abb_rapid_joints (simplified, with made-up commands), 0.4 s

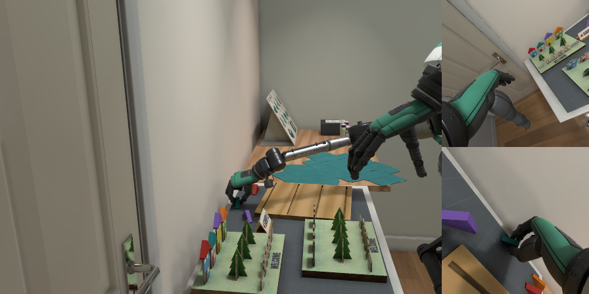R joints 76 25 -76 56 29 -50 34, 745 -217 30, 21 -32 -92, 98 14 17, 9, tips 15 35 124, 23 58 125, 6 58 125, -10 40 63, -21 40 57. L joints 23 71 42 119 82 -115 17, 348 431 360, -1 1 -100, -100 -1 1, 96, tips 15 12 123, 21 -106 124, 4 -106 125, -13 -107 122, -28 -104 102. Torso joints 241. Base. Camera 485 1252 621, 20 -95 -25, -98 -20 -4
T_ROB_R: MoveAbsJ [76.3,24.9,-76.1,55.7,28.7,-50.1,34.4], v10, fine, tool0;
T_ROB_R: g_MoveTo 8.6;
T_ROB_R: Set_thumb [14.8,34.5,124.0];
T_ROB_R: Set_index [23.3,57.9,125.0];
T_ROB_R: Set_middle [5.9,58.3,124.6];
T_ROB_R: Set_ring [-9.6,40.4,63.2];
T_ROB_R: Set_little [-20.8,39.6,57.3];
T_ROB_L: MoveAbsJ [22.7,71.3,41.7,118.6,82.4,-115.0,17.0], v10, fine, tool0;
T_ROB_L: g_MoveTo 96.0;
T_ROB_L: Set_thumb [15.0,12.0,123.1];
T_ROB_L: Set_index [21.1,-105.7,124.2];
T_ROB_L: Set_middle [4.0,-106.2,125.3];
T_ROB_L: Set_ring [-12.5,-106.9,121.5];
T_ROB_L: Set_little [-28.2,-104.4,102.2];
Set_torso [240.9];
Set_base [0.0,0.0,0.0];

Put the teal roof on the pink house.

T_ROB_R: MoveAbsJ [77.4,26.4,-75.3,60.2,29.1,-53.9,34.5], v60, fine, tool0;
T_ROB_R: g_MoveTo 0.0;
T_ROB_R: Set_thumb [16.0,46.9,119.8];
T_ROB_R: Set_index [22.8,50.9,123.3];
T_ROB_R: Set_middle [5.5,51.4,122.9];
T_ROB_R: Set_ring [-9.5,40.4,58.4];
T_ROB_R: Set_little [-20.5,39.5,53.4];
Set_base [0.0,0.1,0.0];
